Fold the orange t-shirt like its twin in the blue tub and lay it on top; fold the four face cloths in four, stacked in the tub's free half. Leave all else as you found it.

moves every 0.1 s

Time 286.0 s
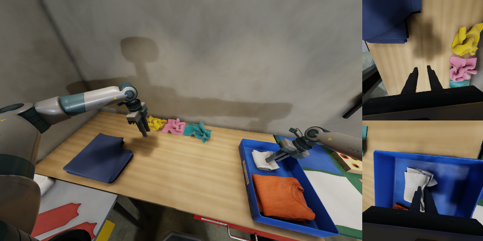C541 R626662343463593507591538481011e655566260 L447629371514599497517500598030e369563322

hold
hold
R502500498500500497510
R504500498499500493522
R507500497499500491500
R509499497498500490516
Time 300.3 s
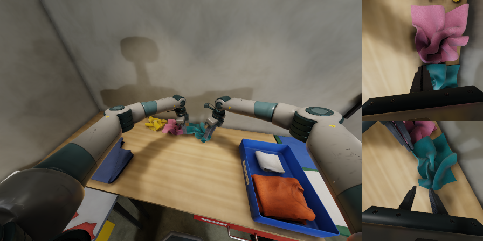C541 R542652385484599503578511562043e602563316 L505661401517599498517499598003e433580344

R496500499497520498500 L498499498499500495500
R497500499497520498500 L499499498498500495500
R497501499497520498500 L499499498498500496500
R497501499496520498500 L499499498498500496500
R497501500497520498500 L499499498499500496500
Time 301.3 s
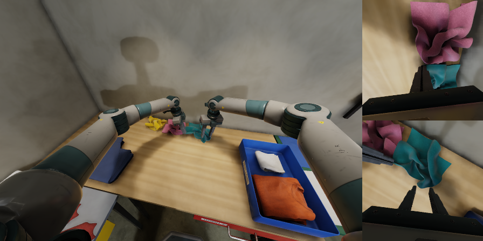C541 R540653386493600503599507511043e595562319 L504661401529595495518500598003e427583343

R496501501498521496500 L499499498499500496500
R496501501498521495500 L499499498500500496500
R496502501499520495500e479497507 L499499498500500495500
R496502501499520495500e480500506 L499499498500500495500
R497503501499520496500e480499506 L499499498499500495500
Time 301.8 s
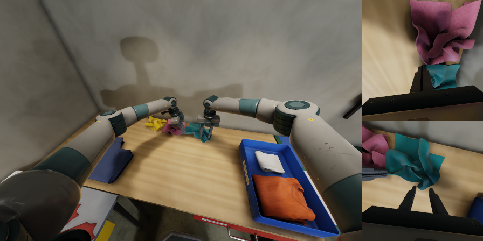C541 R538655387500600501598501482043e589560321 L504661401535593494518500598003e424584342

R497503500499521496500 L500499498499500496500
R498503500499521496500 L500498498499500496500
R498505500499520496500 L501498498499500496500
R498512499499515496500
R499519499499510496500
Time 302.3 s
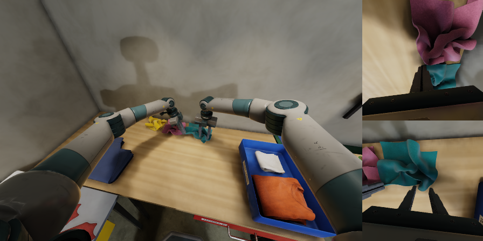C541 R537658387505600499590495457043e583561323 L504661401540591493518500598003e422586341

R499525499500505496500
R500525499500503497500
R500517500
R501509499500501499500 L500499498
hold
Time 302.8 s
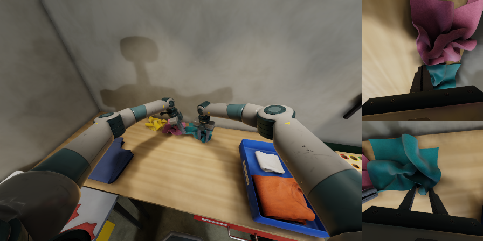C541 R537666388508600498588492454043e578567324 L504661401540591493518500598003e422586341

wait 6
L501499498
hold
hold
R502499498501500500490
R504499496501500500490
R506499495500500500490
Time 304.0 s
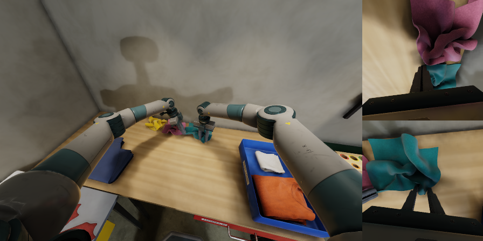C541 R537666387508600498588492454033e578567324 L504661400540591493518500598003e422586341

R507499495500500500490 L501498499
R505499496500500500490
hold
R501499498
R501499499500500500493
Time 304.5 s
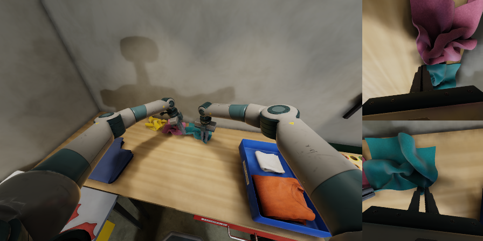C541 R539666386508600498588492454014e580566323 L504661400540591493518500598003e422586341

R501499499500500500493
hold
hold
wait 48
R503493497500494503500 L500497498
R506486496500488505500 L500496497501500502500
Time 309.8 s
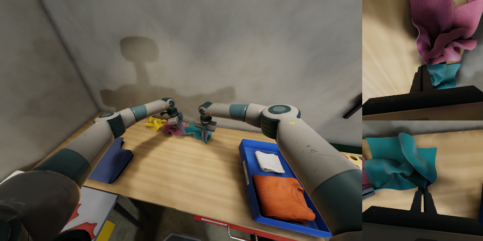C541 R540665386507600498590493456007e581566323 L504661400540591493518500598003e422586341

R510479495500483507500 L501494496501500503500
R513477494501480508500 L502493495
R513480494501480507500 L501493494500500503500
R512486494501479505500 L501494494500500503500
R510491494501480503500 L500495494500500503500
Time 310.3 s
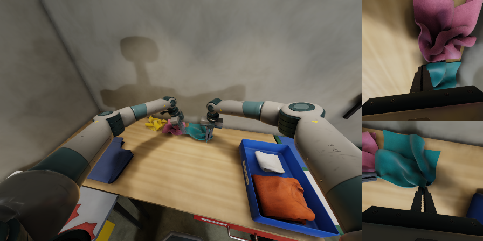C541 R544658385499600500598501481007e593562320 L505659399536593493518500598003e421584342

R510493495501480503500 L500496495500500503500
R510494495501480503500 L500496495501500503500
R510495496501480503500 L500496494
R509496495502480502500 L501497494501500503500
R509496496502480502500 L500497494
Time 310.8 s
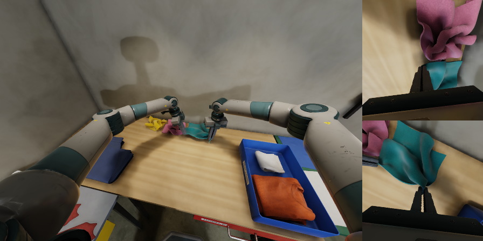C541 R548656383495600501599505509007e599561318 L505658397533594494518500598003e421583342

R508496496502480502500 L500497494500500503500
R508497496501480503500 L500497493
R507497496501480503500 L500497493500500503500
R507498496501480503500 L500497493500500503500
R506498496502480502500 L500497494500500503500
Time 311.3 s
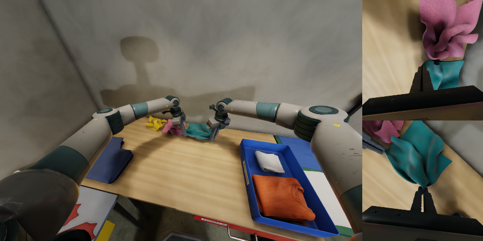C541 R551655382491600501593508536007e604562315 L505657395529595495518500598003e421582342

R506498495502480502500 L500497494501500503500
R505498496502480502500 L500497494
R505498496502480502500 L499497493501500503500
R506498496503480502500 L499497492
R506498496503480501500 L500497492500500503500
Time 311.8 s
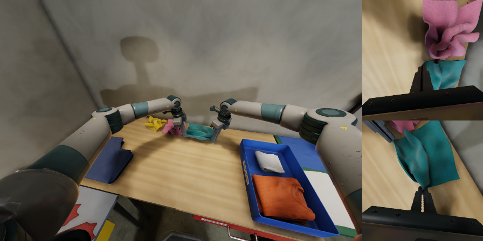C541 R553655381488599502579508561007e608562313 L505656393526597496518500598003e421580343

R506498496503480501500 L500497491
R505498496503480501500 L500497491500500503500
R505498496503480502500 L499498491500500503500
R504498496503480502500 L499498492500500503500
R503499496503480502500 L500498492501500503500
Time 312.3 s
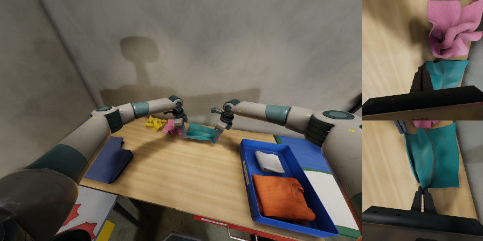C541 R555655380486599502559507580007e611563311 L504656390522597496518500598003e421579343

R503499496504480501500 L500498493
R503499496504480501500 L500498493501500503500
R503499497503480501500 L499498494
R501499497503480501500 L499498495500500503500
R501499497503481501500
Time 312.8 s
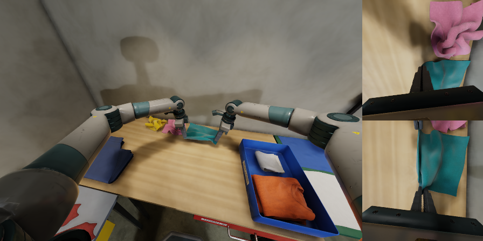C541 R556655379484599503535503594007e614564309 L504656388519598497518500598003e421579343

R500499498502486501500 L499499498500500502500
hold
hold
hold
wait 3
R500502499502498499500 L500499498
